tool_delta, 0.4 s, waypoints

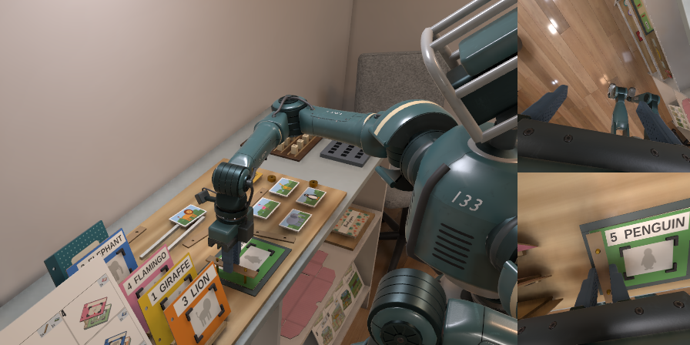R -40 769 958, 0 100 0, 46 0 89, 19. L 141 562 377, 0 100 0, -28 0 96, 110. Base. Camera 827, 1 49 87, 100 -2 0

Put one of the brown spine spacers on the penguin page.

R500500507501499501481 L500500500 B499500500
